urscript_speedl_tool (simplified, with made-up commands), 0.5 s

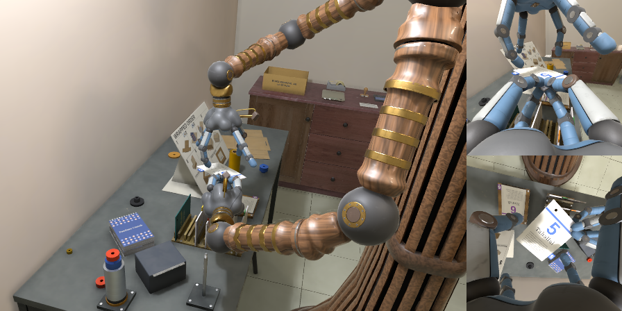R 14 607 1152, 11 99 -11, -74 1 -67, 119, tips 0 -69 179, 143 0 160, 0 69 179, -143 0 160. L 19 652 1062, 0 1 100, 72 -70 0, 4, tips 0 11 177, 11 1 177, -1 -12 177, -13 0 177. Base. Camera 878, 3 46 89, 100 -7 0

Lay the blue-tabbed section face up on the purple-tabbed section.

right: speedl(in_tool([0.000, 0.005, 0.002, 0.00, 0.00, -0.01]), a=5)
right: rq_move(100)
right: set_thumb([0.000, 0.000, 0.000])
right: set_index([0.000, 0.000, 0.000])
right: set_middle([0.000, 0.000, 0.000])
right: set_ring([0.000, 0.000, 0.000])
left: speedl(in_tool([-0.009, 0.010, 0.007, 0.01, 0.01, -0.03]), a=5)
left: rq_move(255)
left: set_thumb([0.000, 0.000, 0.000])
left: set_index([-0.002, -0.002, 0.000])
left: set_middle([0.002, -0.002, 0.002])
left: set_ring([0.000, 0.002, 0.002])
set_base([0.000, 0.000, 0.000])
